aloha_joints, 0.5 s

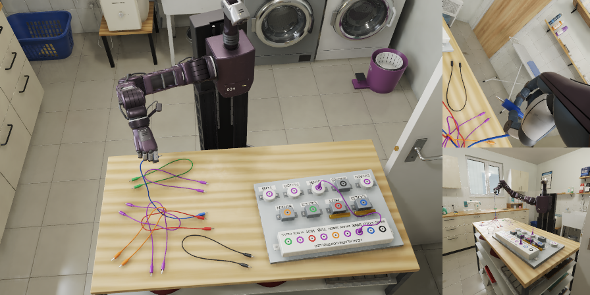R joints 133 67 -99 72 91 -81 -5, 512 -445 385, 12 -12 -99, 99 11 11, 1, tips 16 29 90, 16 48 91, 5 38 53, -9 36 47, -18 35 42. Torso joints 674. Base. Camera 1308 -461 1427, -58 18 -79, 33 94 -3
[2.325, 1.171, -1.729, 1.248, 1.592, -1.410, -0.084, 0.01, 0.016, 0.029, 0.090, 0.016, 0.048, 0.091, 0.005, 0.038, 0.053, -0.009, 0.036, 0.047, -0.018, 0.035, 0.042, 0.674, 0.000, 0.000, 0.000]

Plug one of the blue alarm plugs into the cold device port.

[2.604, 0.965, -1.957, 1.102, 1.548, -1.337, -0.161, 0.00, 0.018, 0.045, 0.082, 0.019, 0.033, 0.081, 0.005, 0.037, 0.053, -0.009, 0.036, 0.047, -0.018, 0.034, 0.043, 0.674, 0.000, 0.000, 0.000]
